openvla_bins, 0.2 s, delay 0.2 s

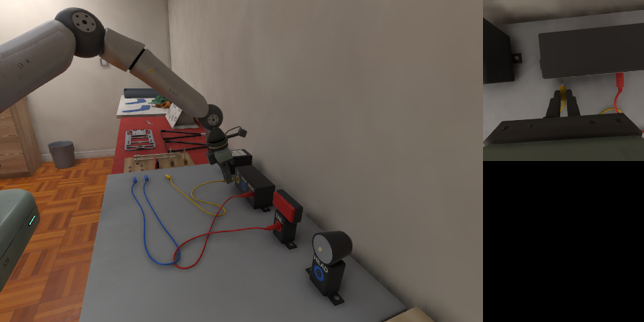R -47 60 850, 21 86 46, 38 36 -85, 11. Base. Camera 424, 4 -93 -37

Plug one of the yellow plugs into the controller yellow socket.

133 128 129 128 128 128 0 128 128 128
